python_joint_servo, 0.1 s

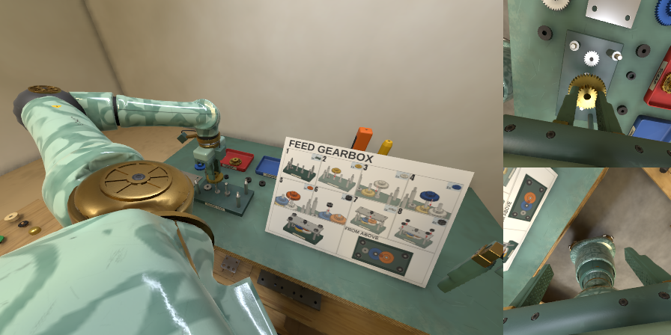R joints 123 18 -96 107 -101 102 -126, 410 -26 249, 0 0 -100, 0 -100 0, 110. L joints 84 119 -88 119 117 -91 -23, 243 558 114, 0 1 -100, 77 64 0, 27. Torso joints 277. Base. Head 62 39. Camera 131 76 524, 37 69 -63, 88 -47 0
right.servo_j([2.148, 0.319, -1.683, 1.862, -1.755, 1.788, -2.193])
right.gripper.move(0.110)
left.servo_j([1.468, 2.071, -1.531, 2.078, 2.049, -1.585, -0.399])
left.gripper.move(0.027)
torso.move(0.277)
base.move(0.000, 0.000, 0.000)
head.move(1.082, 0.677)

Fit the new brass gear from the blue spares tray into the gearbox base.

right.servo_j([2.148, 0.320, -1.683, 1.864, -1.755, 1.788, -2.192])
left.servo_j([1.468, 2.063, -1.566, 2.076, 2.013, -1.544, -0.409])
left.gripper.move(0.000)
